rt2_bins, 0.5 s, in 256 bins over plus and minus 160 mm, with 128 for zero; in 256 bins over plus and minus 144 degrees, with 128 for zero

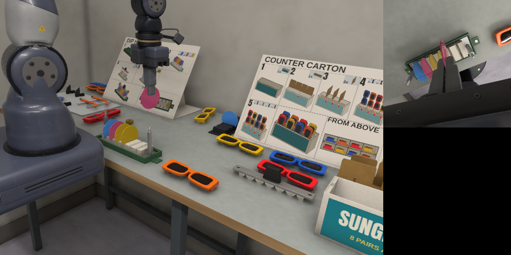R 329 -76 978, 3 0 -100, -14 -99 0, 1. Base. Camera -250 -661 1180, 75 56 -35, 62 -79 5

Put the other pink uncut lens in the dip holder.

0 96 134 68 128 129 135 255 128 128 128
